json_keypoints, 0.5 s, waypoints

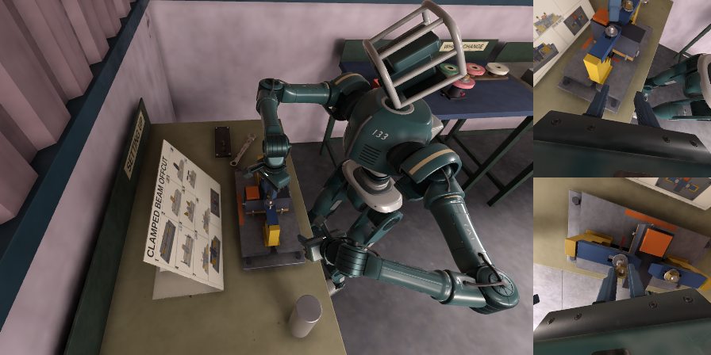R 458 25 196, 0 -1 -100, 27 -96 1, 19. L 408 207 185, -1 -72 -69, -100 1 0, 44. Base. Camera 712 516 896, -29 -60 -75, -92 38 5
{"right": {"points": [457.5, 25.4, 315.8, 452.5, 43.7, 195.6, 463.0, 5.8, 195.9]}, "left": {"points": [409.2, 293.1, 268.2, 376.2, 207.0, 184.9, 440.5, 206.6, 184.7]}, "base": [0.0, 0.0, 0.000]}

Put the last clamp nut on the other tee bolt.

{"right": {"points": [457.5, 29.3, 302.9, 455.2, 39.0, 182.9, 460.7, 19.4, 183.0]}, "left": {"points": [409.5, 292.7, 268.1, 376.5, 206.6, 184.9, 440.8, 206.2, 184.7]}, "base": [0.1, 0.1, 0.000]}
